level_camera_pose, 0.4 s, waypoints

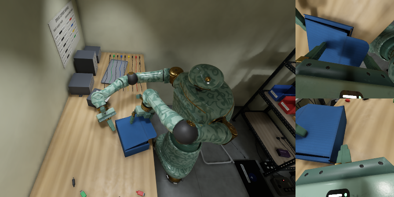R -128 817 493, 51 58 -64, -79 1 -62, 0. L 35 774 537, -21 97 -8, 90 22 38, 110. Base. Camera 1714, 8 73 68, 99 -10 0
R468704373551558436421501438000 L509694384479597492590522538110 B500500500

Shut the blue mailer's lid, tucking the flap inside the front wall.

L509691384484598493591517538110
